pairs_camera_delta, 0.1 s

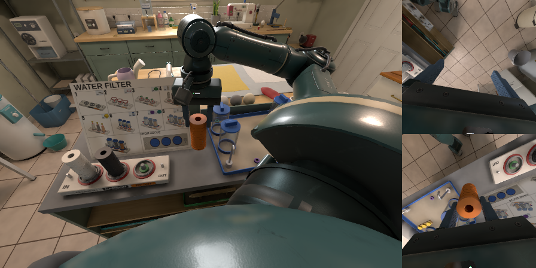R -8 -34 426, 1 70 71, -100 -3 4, 49. L -509 255 27, 0 70 72, -71 51 -49, 110. Base. Head -45 46. Camera 1404, 0 -70 -72

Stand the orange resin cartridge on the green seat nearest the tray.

R: position x=-51 y=+9 z=+1 rotation rx=+0.2 ry=-0.3 rz=+0.3 grip=-7 | L: position x=+0 y=+0 z=+0 rotation rx=+0.1 ry=+0.0 rz=+0.0 | head pan=+0.1 tilt=+0.0
